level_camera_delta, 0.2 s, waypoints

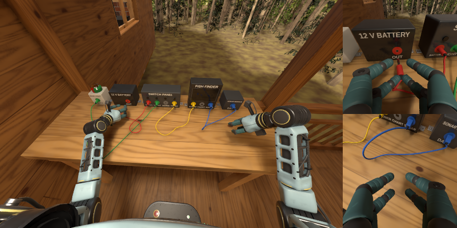R 311 451 327, -20 86 46, 92 0 40, 20, tips 19 -18 131, 19 18 131, -19 18 131, -19 -18 131. L -302 500 490, 14 39 91, 99 0 -15, 23, tips 19 20 131, 19 -20 131, -19 -6 130, -19 12 132. Base. Camera 566, 0 74 67, 100 0 0

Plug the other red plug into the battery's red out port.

R500500500500500500501i500500500m500501500r500500500 L498501515507503500500t500499500i500501500m500523486r500478489
